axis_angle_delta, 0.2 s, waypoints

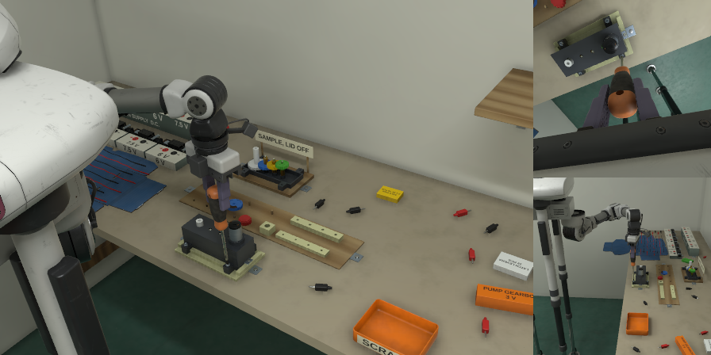R 567 -75 200, -1 0 -100, -30 -95 1, 31. Camera -229 -677 892, 72 44 -55, 49 -87 -6

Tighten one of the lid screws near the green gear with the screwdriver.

position: 0.1 0.2 -0.2; rotation: -0.02 0.00 -1.00 29.5; gripper: 2.2
